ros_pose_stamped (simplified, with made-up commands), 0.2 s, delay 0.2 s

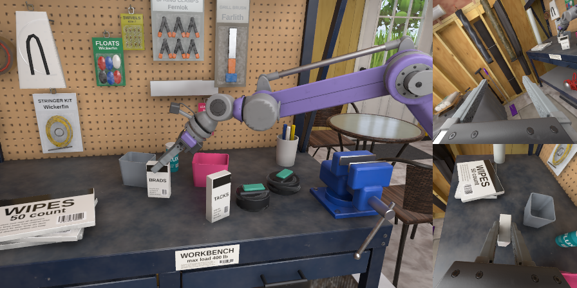R 264 -924 112, 36 -61 -70, -86 -51 0, 25. L 342 77 287, 58 -81 -7, -76 -51 -41, 80. Camera 847 -347 483, -78 -52 -35, -56 83 2
right_pose: {position: {x: 0.2636, y: -0.9236, z: 0.1120}, orientation: {x: 0.801, y: -0.458, z: 0.335, w: 0.191}}
right_gripper: {position: 0.0247}
left_pose: {position: {x: 0.3423, y: 0.0772, z: 0.2872}, orientation: {x: 0.567, y: -0.461, z: 0.659, w: 0.178}}
left_gripper: {position: 0.0800}

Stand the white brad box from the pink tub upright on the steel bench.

right_pose: {position: {x: 0.2635, y: -0.9235, z: 0.0941}, orientation: {x: 0.801, y: -0.458, z: 0.335, w: 0.191}}
right_gripper: {position: 0.0240}
left_pose: {position: {x: 0.3424, y: 0.0773, z: 0.2871}, orientation: {x: 0.567, y: -0.461, z: 0.659, w: 0.178}}
